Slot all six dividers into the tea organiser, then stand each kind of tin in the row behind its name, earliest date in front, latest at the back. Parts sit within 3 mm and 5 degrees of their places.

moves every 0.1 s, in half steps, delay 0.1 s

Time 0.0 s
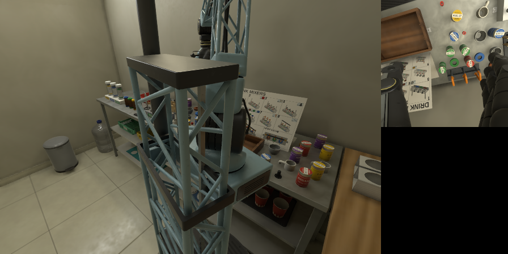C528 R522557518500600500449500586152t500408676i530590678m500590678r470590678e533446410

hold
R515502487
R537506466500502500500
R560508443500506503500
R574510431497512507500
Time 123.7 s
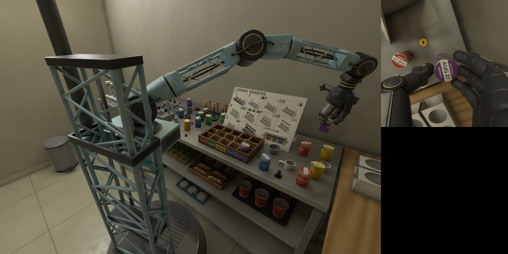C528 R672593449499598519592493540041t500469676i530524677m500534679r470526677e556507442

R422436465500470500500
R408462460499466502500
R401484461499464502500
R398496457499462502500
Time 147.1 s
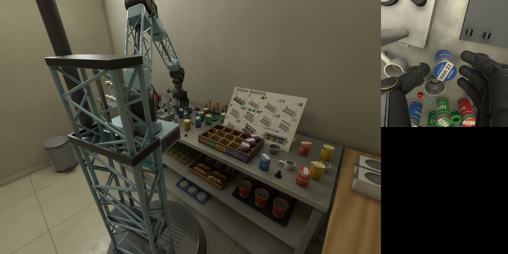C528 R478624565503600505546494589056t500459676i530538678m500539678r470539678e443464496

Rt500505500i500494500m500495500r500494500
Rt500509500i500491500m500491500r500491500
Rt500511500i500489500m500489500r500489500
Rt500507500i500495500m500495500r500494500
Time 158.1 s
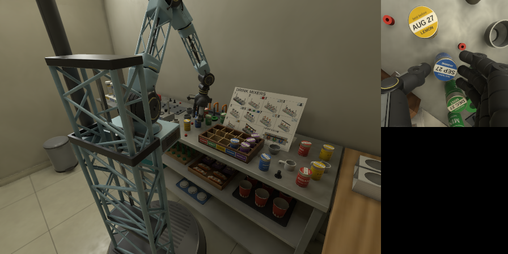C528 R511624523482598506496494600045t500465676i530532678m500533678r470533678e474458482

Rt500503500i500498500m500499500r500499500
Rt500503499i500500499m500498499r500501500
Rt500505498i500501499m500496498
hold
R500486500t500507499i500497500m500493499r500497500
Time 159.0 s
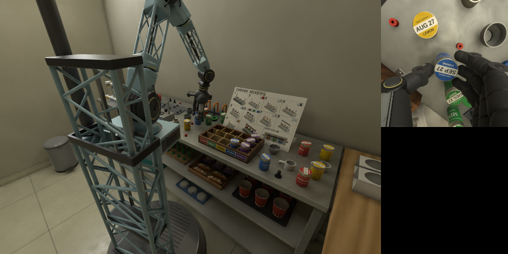C528 R511614523483598506496493600041t500469676i530526677m500534679r470527678e469452473

R532416460i500499500
R545436442
R558460426
R563480420
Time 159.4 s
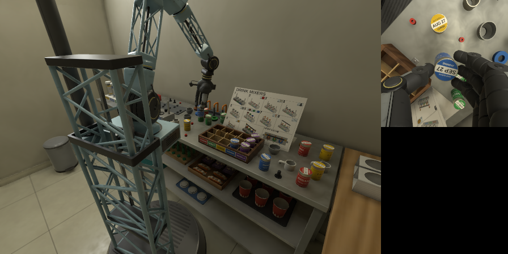C528 R519598513483598506496493600041t500469676i530525677m500533679r470526677e467446460

R566494419
R566500419
R567500417
R567500417
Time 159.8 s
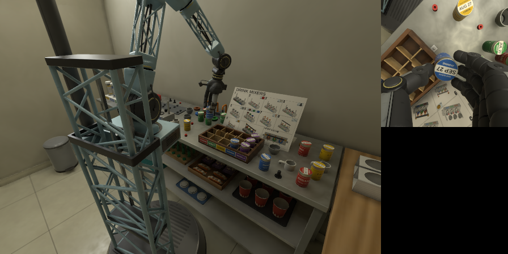C528 R533597496482598506496493600041t500469676i530525677m500533679r470526677e473446456

R564500418
R564500418e528508498
R565500416e531508500
R564500418e537510498
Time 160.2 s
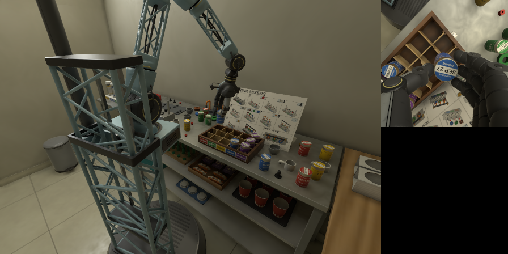C528 R547597478482598506496493600041t500469676i530525677m500533679r470526677e480447455

R566502419
R562506422
R556510430499500497500
R544518444
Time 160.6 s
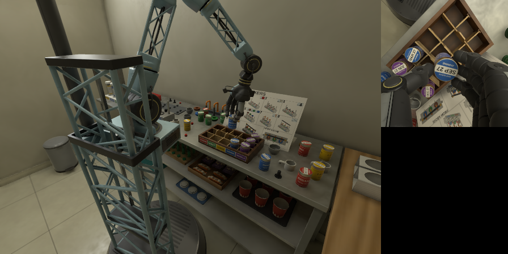C528 R560597461482598506496493600041t500469676i530525677m500533679r470526677e490450454

R532524460
R518522478498500499500
R507510490
hold
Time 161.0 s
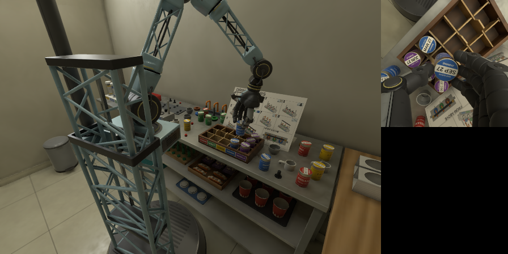C528 R566602453483598506496493600041t500469676i530525677m500533679r470526677e495453455

hold
R502528501501500498500
R503556499504500497500
R503566499
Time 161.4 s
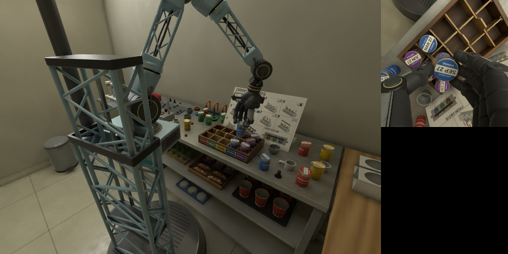C528 R567606453483598506495493600041t500469676i530525677m500533679r470526677e499455456

R501560498503500499500e541526516
R500550500e535524515
R499540502e527518509
R498530499e520514506
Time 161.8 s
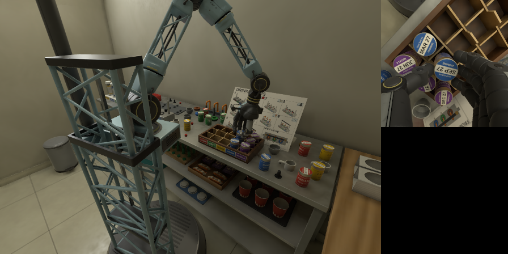C528 R567618453484598508495492600041t500469676i530525677m500533679r470526677e507460459

R498522499e514510503
R500512500e508506502
Re502502501
hold
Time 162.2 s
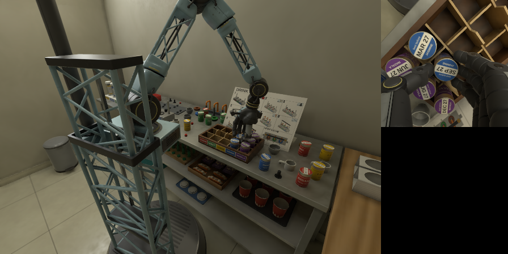C528 R567622453484598508496492600041t500469676i530525677m500533679r470526677e509461459

hold
Rt500503499m500493498
Rt500501500m500498500
Rt500499500m500501500
Ri500501500r500501500
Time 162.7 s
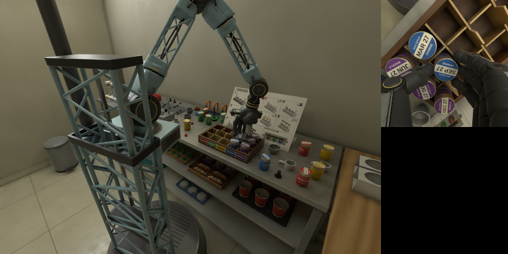C528 R567622453484598508496491600043t500468676i530525677m500534679r470526677e509461459

Rt500499500i500502500m500501500r500502500
Rt500499500m500501500r500502500
Rt500497500i500504500m500503500r500504500
R499500502t500492500i500509501m500506500r500508501
Rt500490500i500511501r500509501
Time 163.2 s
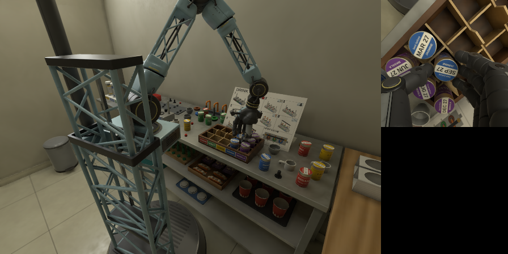C528 R567622453484598508496491600050t500465676i530529678m500538679r470530677e509461459

R500500500t500494500m500503499r500508501
Ri500505500m500500499
Rm500498499
hold
R499500502m500499500
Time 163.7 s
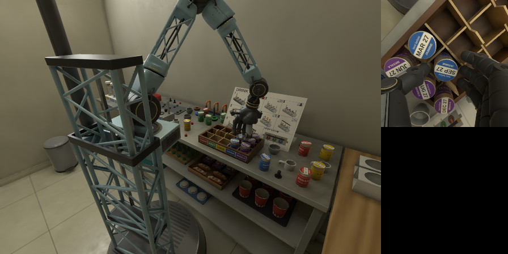C528 R567622453484598508496491600056t500459676i530538678m500539678r470538678e509461459

hold
R499500502
R499496502
R501470498
R503444490
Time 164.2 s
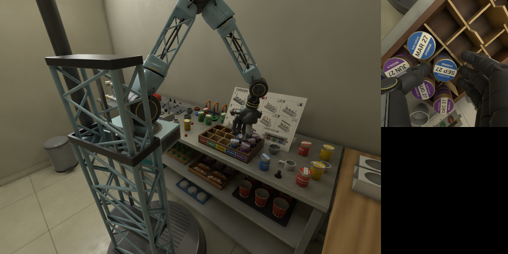C528 R567621453484598508495491600056t500459676i530538678m500539678r470538678e507460459

R515440458500500496500
R528450427499502493500
R536468406499502493500
R537484402498500490500e513496466
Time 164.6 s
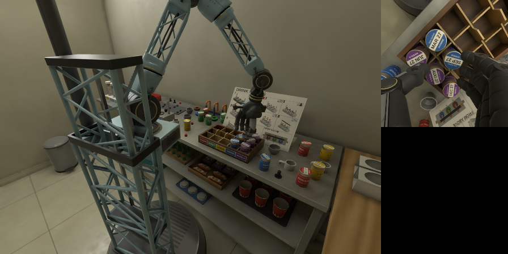C528 R571610443488599508496492600056t500459676i530538678m500539678r470538678e503455451

R537496400499500488500e518502469
R537500402497500487500
R534504407497500489500
R530506419498500490500
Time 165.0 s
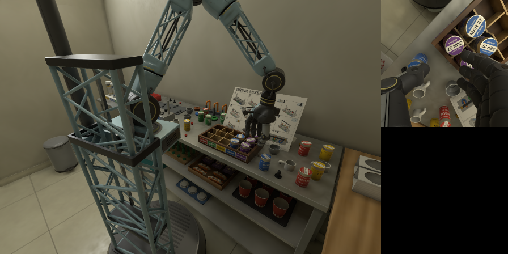C528 R579609421496600507495493600056t500459676i530538678m500539678r470538678e508456443

R523512438499500493500
R516514455
R509510478
hold
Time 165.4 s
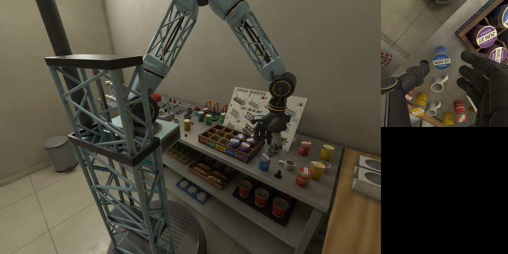C528 R584611409499600507495493600056t500459676i530538678m500539678r470538678e512458439

hold
hold
R501522503498502499500
R504542505
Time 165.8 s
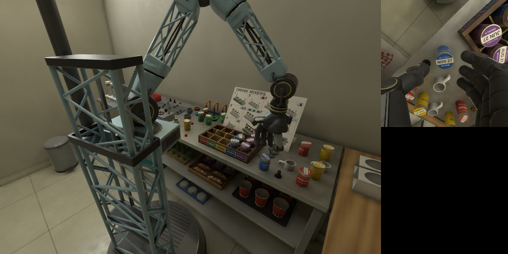C528 R584612409500600506495494600056t500459676i530538678m500539678r470538678e513458439

R504548505
R502542501
R499534502
R500526500
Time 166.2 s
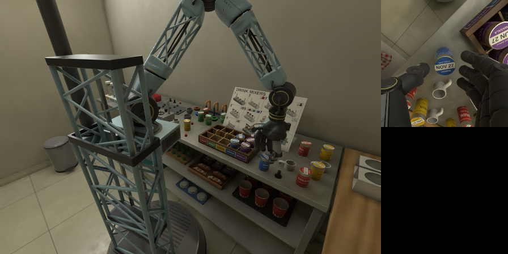C528 R584621409499600506496494600056t500459676i530538678m500539678r470538678e520463439

R500514500
hold
hold
R500500500
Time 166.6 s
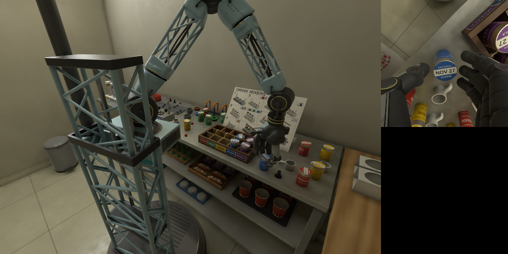C528 R584624410500600506496494600056t500459676i530538678m500539678r470538678e521464439

Rt500502500i500498500m500499500r500498500
Rt500505500i500495500m500495500r500495500
Rt500508500i500491500m500492500r500492500
Rt500511500i500489500m500489500r500490500
Rt500510500i500495500m500490500r500495500
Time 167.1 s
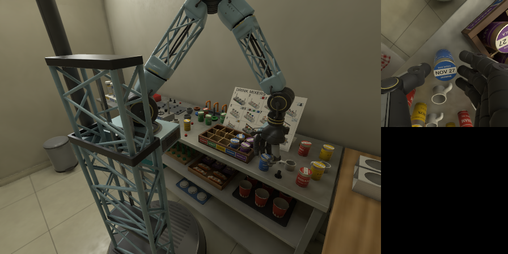C528 R584624410500600506496494600046t500464676i530532678m500533678r470532678e521464439

Rt500499500i500495500m500501500r500495500
Rt500502499i500499500m500498499r500499500
Rt500505499i500498500m500496499r500499500
Rt500508498i500498499m500495499r500498499
Rm500495499
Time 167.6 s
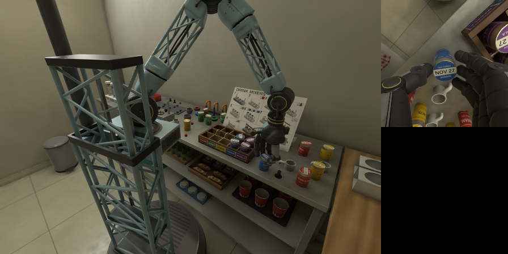C528 R584624410500600506496494600042t500467676i530526678m500532678r470527678e521464439

R500496500t500507498i500498499m500493498r500498499
R500474500e483488507
R500448500e466476510
R497422505i500499500m500492499e446464509
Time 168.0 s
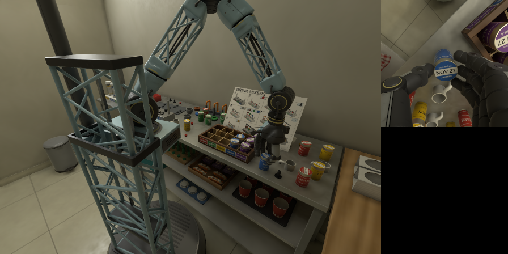C528 R584621410500600506496494600041t500469676i530524677m500533678r470525677e517461440

R497408514e434460507
R494412538e428460513
R489424562e432466519
R486448585
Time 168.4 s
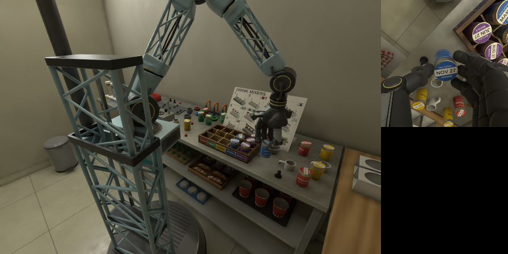C528 R584602415501600506496494600041t500469675i530524677m500533679r470525677e502453442

R485470596
R484488602
R485496605500498500500
R483502604
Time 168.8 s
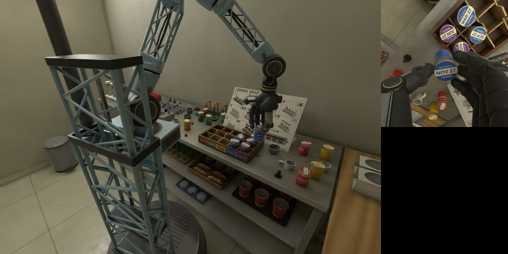C528 R580596436500600506496494600041t500469675i530524677m500533679r470525677e494450448

R484504602
R486508594e485504537
R487512583
R491522563
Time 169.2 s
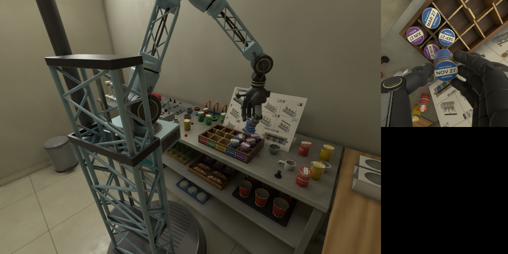C528 R577598457500600505495495600041t500469675i530524677m500533679r470525677e491451456

R493526539
R497516519
hold
hold
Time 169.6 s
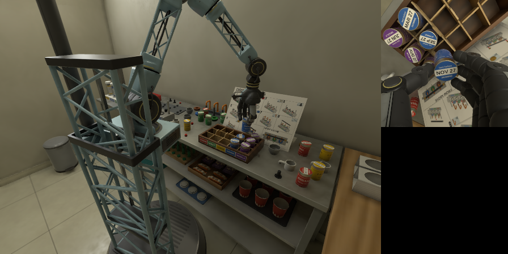C528 R576602464500600505495495600041t500469675i530524677m500533679r470525677e492452458

R501500498
hold
hold
R501526498503500499500
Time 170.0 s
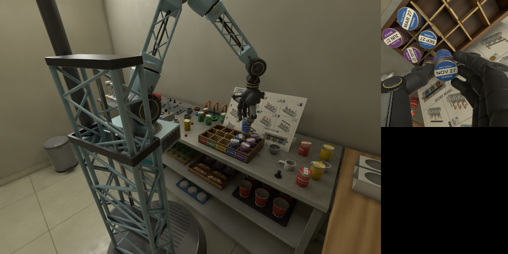C528 R576602464500600506495494600041t500469675i530524677m500533679r470525677e492452458

R503554499506500501500
R503568499
R501562498504500500500
R498550499
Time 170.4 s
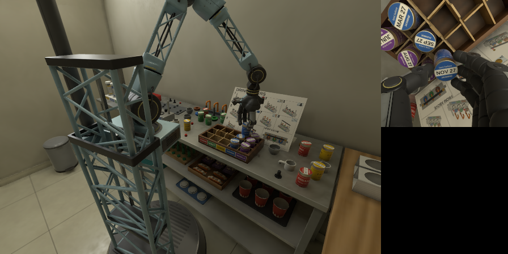C528 R576613464500600508495492600041t500469675i530524677m500533679r470525677e501457460

R500540500
R499528502e518516514
R500520500e512512511
R500510500
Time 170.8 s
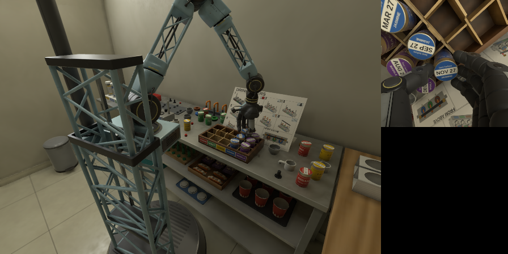C528 R576621464500600509495491599041t500469675i530524677m500533679r470525677e506460462

hold
hold
Rt500505499m500491497
Rt500504499m500493498
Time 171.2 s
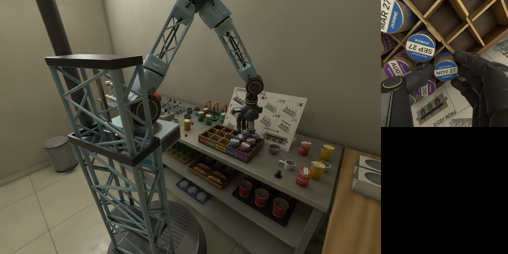C528 R576622464500600509495491599041t500469675i530524677m500533679r470525677e506461461

R500500500t500501500m500498500
Rt500499500m500501501
Ri500501500m500501500r500501500
Rt500499500i500502500m500501500r500502500
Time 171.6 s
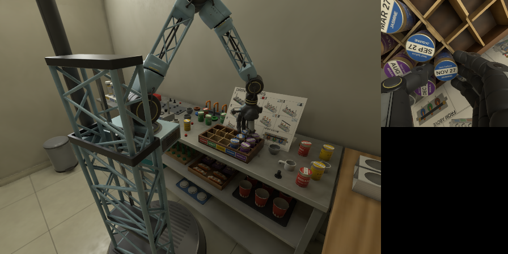C528 R576622464500600509495491599043t500468676i530524677m500535679r470525677e506461461

Rt500499500
Rt500497500i500504500m500503500r500504500
Rt500493500i500509501m500506500r500509501
Rt500493500i500512501m500505499r500510501
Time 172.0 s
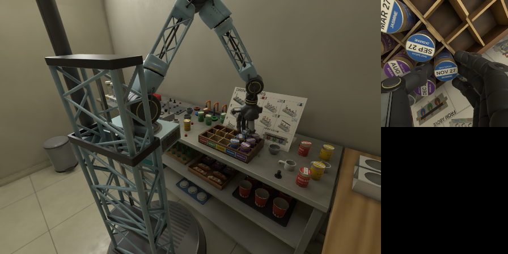C528 R576622464500600509495491599049t500465676i530528677m500538679r470530677e506461461

Rm500502499r500508501
Rm500499499
hold
Rt500499500
Ri500501500r500501500
R499500502
hold
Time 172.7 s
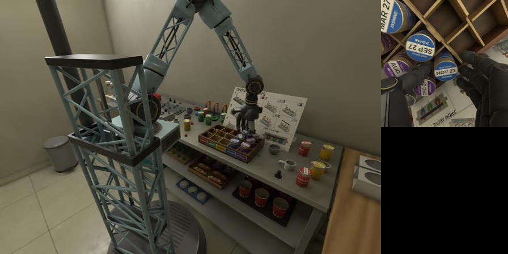C528 R576622464500600509495491599056t500460676i530538678m500539678r470538678e506461462

R501496503
R503472499
R506446492
R524438467
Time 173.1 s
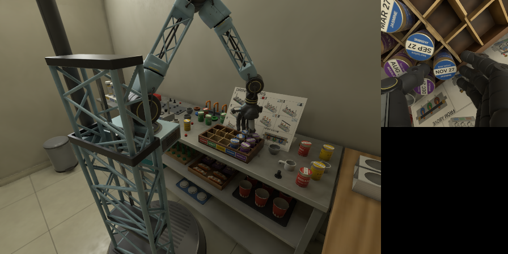C528 R577618464500600510495491599056t500460676i530538678m500539678r470538678e502458460

R543450441
R561470424497500501500
R566484419e540516482
R566494419e547522483
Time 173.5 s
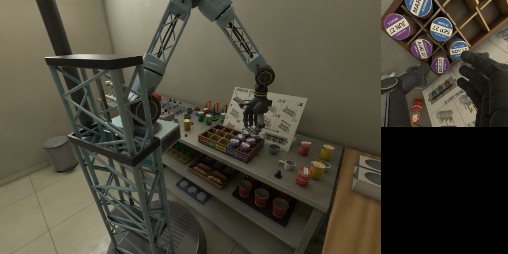C528 R587609451500600509495491599056t500460676i530538678m500539678r470538678e506458454

R567498417e551526479
R567500417
R566500419498500499500
R566500419
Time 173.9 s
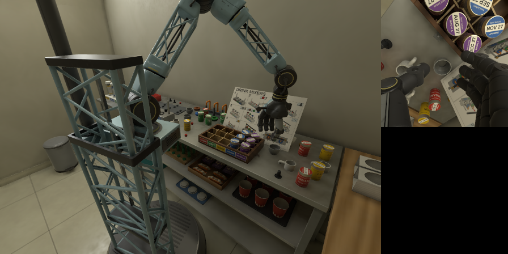C528 R601608434500600509495491600056t500460676i530538678m500539678r470538678e518464449

R566500419498500499500
R567500417e551534474
R566500419498502499500
R565500421
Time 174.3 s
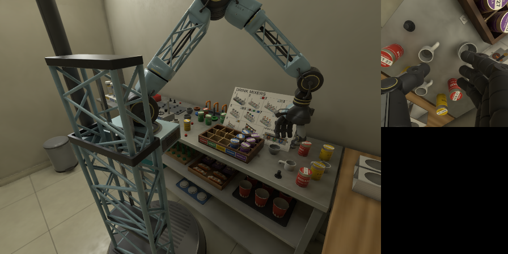C528 R615608416499600508495492600056t500460676i530538678m500539678r470538678e529472443

R564500418498500499500
R560502425
R553506435
R542512449
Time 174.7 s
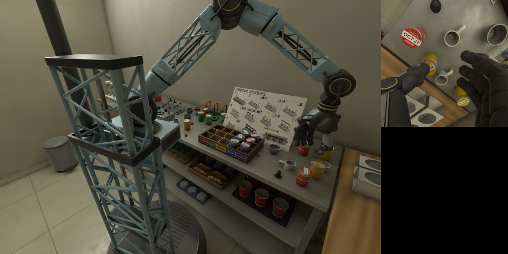C528 R629609400499600507495493600056t500460676i530538678m500539678r470538678e540480434

R530514464e527528487
R515510483e514516498
Re502504501
hold
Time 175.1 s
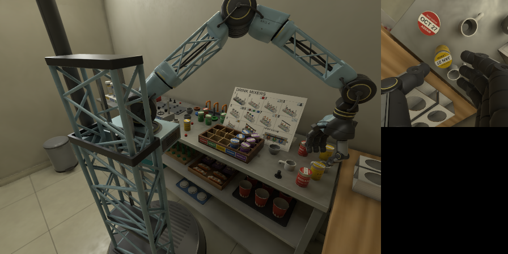C528 R634611393499600507495493600056t500460676i530538678m500539678r470538678e544484432

R498498499498500499500
R500502500
R500522500
R497540501
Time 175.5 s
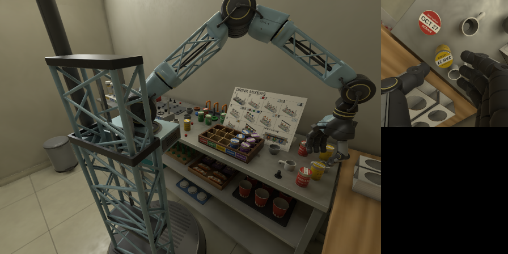C528 R634612393500600506495494600056t500460676i530538678m500539678r470538678e544485432

R498548499
R500542500
R500534500
R500526500
